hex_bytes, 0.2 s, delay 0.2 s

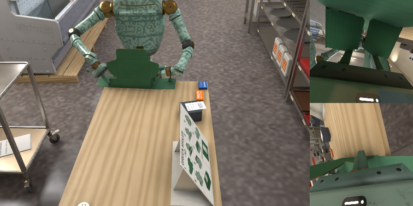R -377 1119 1844, 56 64 -52, -71 70 9, 0. L -82 1094 1888, -98 17 13, -13 -1 -99, 47. Base. Camera 1176, -2 58 81, 100 4 0

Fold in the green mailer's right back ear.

6D57048A07B57497E0FFF8008008008008008008F4800800800
